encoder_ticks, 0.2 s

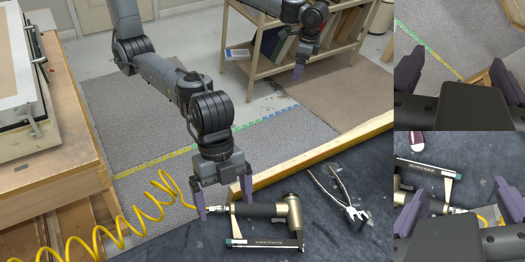R joints 11 11 30 91 14 -82 0, 485 -586 168, 30 -30 -91, -71 -70 0, 94. L joints 21 -6 -15 70 3 -92 14, 537 103 75, 0 0 -100, 0 -100 0, 94. Torso joints 641. Base. Camera 555 -901 733, -27 63 -73, 92 40 0
2172,2174,2391,3086,2204,1120,2052,94,2287,1980,1872,2850,2080,998,2205,94,641,0,0,2048

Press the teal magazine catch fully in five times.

done
